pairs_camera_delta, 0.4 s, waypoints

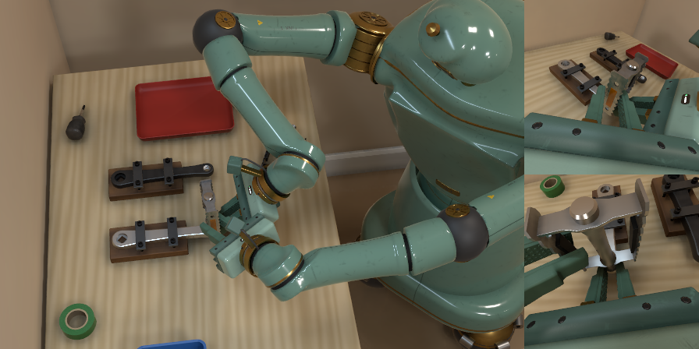R -77 91 1626, -68 52 51, -20 -81 56, 15. L -87 90 1560, -61 -34 72, 74 -56 37, 21. Camera 2216, -2 -58 -81

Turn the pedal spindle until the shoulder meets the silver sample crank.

R: position x=-2 y=+3 z=-2 rotation rx=-0.8 ry=+4.0 rz=+6.8 grip=-7 | L: position x=-6 y=-4 z=+1 rotation rx=+0.0 ry=+1.4 rz=+2.2 grip=-2
